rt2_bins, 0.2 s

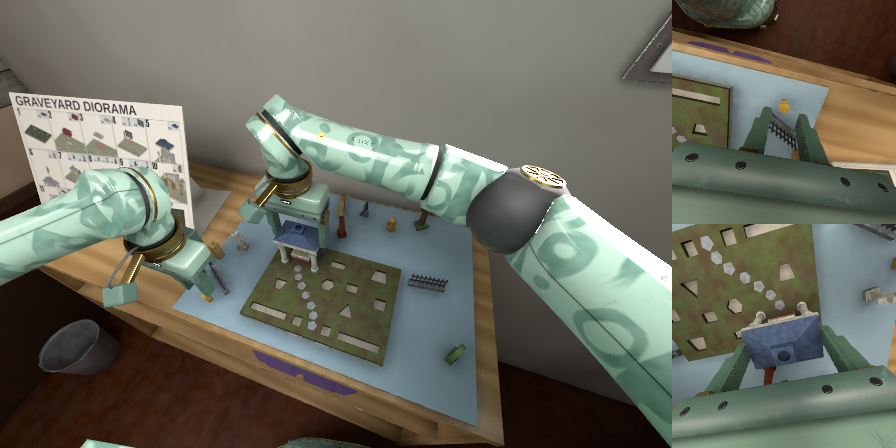R 481 118 908, 0 0 -100, 20 98 0, 88. L 371 286 870, 0 0 -100, 20 98 0, 32. Base. Camera 183 10 1281, 66 8 -74, 12 -99 0

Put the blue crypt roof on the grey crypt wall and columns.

0 128 128 126 128 128 128 75 128 128 113 128 128 128 182 128 128 128
